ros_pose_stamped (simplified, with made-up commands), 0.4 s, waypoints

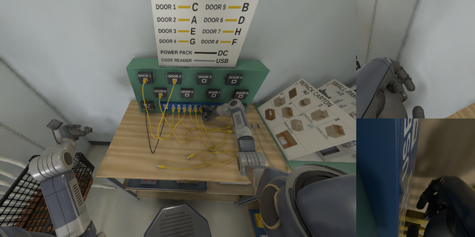R 666 -258 81, 65 76 -7, -10 -1 -99, 15, tips 17 26 106, 17 68 107, 6 43 74, -10 40 66, -21 39 61. L 510 350 222, 79 -31 -52, -38 -93 -3, 15, tips 17 -26 107, 17 -68 108, 7 -44 74, -10 -40 66, -21 -39 59. Base. Head -9 48. Camera 111 -13 647, 66 -11 -74, -16 -99 0
right_pose: {position: {x: 0.6661, y: -0.2580, z: 0.0810}, orientation: {x: -0.677, y: 0.280, z: -0.214, w: 0.647}}
right_gripper: {position: 0.0150}
right_thumb: {thumb_x: 0.0169, thumb_y: 0.0258, thumb_z: 0.1060}
right_index: {index_x: 0.0171, index_y: 0.0682, index_z: 0.1073}
right_middle: {middle_x: 0.0063, middle_y: 0.0434, middle_z: 0.0742}
right_ring: {ring_x: -0.0098, ring_y: 0.0401, ring_z: 0.0659}
right_little: {little_x: -0.0208, little_y: 0.0388, little_z: 0.0610}
left_pose: {position: {x: 0.5103, y: 0.3499, z: 0.2216}, orientation: {x: 0.855, y: -0.175, z: 0.481, w: 0.081}}
left_gripper: {position: 0.0146}
left_thumb: {thumb_x: 0.0167, thumb_y: -0.0263, thumb_z: 0.1065}
left_index: {index_x: 0.0171, index_y: -0.0677, index_z: 0.1080}
left_middle: {middle_x: 0.0067, middle_y: -0.0440, middle_z: 0.0736}
left_ring: {ring_x: -0.0099, ring_y: -0.0403, ring_z: 0.0659}
left_little: {little_x: -0.0210, little_y: -0.0388, little_z: 0.0593}
base: {forward: 0.0000, left: 0.0000, turn_left: 0.000}
head: {pan: -0.164, tilt: 0.834}

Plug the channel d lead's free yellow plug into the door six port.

right_pose: {position: {x: 0.6538, y: -0.2625, z: 0.0814}, orientation: {x: -0.676, y: 0.279, z: -0.216, w: 0.647}}
right_gripper: {position: 0.0153}
right_thumb: {thumb_x: 0.0172, thumb_y: 0.0254, thumb_z: 0.1061}
right_index: {index_x: 0.0170, index_y: 0.0680, index_z: 0.1073}
right_middle: {middle_x: 0.0063, middle_y: 0.0435, middle_z: 0.0744}
right_ring: {ring_x: -0.0099, ring_y: 0.0401, ring_z: 0.0658}
right_little: {little_x: -0.0205, little_y: 0.0388, little_z: 0.0607}
left_pose: {position: {x: 0.5103, y: 0.3495, z: 0.2217}, orientation: {x: 0.856, y: -0.176, z: 0.480, w: 0.078}}
left_gripper: {position: 0.0150}
left_thumb: {thumb_x: 0.0168, thumb_y: -0.0264, thumb_z: 0.1065}
left_index: {index_x: 0.0170, index_y: -0.0676, index_z: 0.1079}
left_middle: {middle_x: 0.0067, middle_y: -0.0440, middle_z: 0.0737}
left_ring: {ring_x: -0.0099, ring_y: -0.0404, ring_z: 0.0652}
left_little: {little_x: -0.0207, little_y: -0.0388, little_z: 0.0593}
head: {pan: -0.167, tilt: 0.834}
